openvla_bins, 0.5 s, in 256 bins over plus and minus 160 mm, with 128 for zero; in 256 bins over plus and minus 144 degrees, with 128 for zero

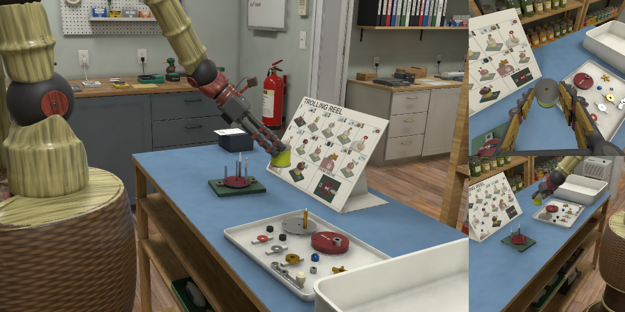R 113 -32 1246, 72 68 13, -11 29 -95, 53. Camera 553, 2 -95 -30

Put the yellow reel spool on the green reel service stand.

72 100 212 128 119 125 97
